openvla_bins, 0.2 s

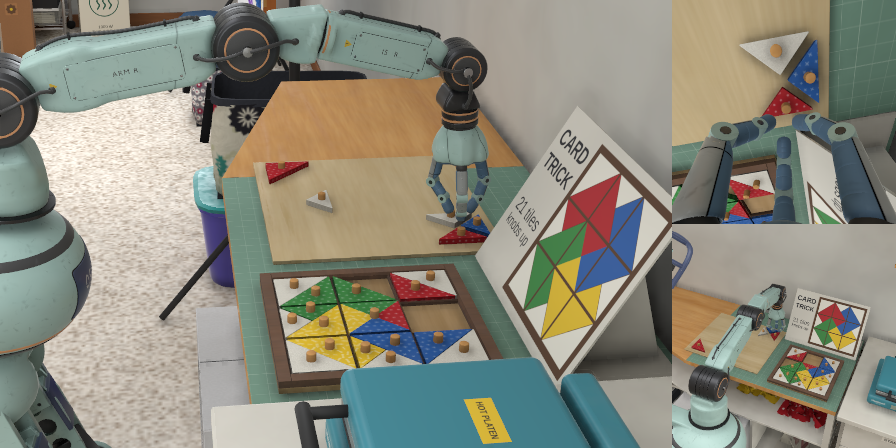R 209 -28 1892, 5 90 43, 85 19 -49, 23, tips 0 -19 147, 17 10 147, -17 10 147. Base. Camera 842, 2 -91 -42

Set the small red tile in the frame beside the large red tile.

129 128 133 128 128 128 41 128 128 128 128 128 128 128 128 128 128 128 128
